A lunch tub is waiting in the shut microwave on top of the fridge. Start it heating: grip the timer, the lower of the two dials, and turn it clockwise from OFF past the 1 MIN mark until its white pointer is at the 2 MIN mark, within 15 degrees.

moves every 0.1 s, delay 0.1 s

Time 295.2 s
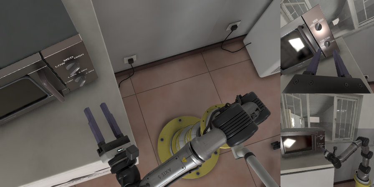C574 R470687293454500589576553539040e554656274

hold
hold
hold
hold
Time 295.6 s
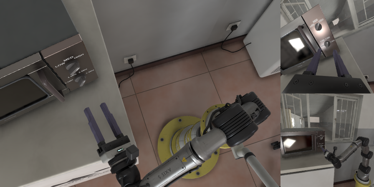C574 R470687293454500589576553539040e554656274

hold
hold
hold
hold
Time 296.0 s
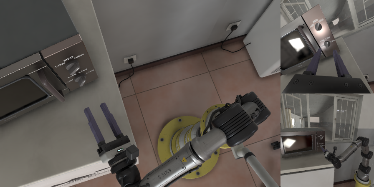C574 R470687293454500589576553539040e554656274

done
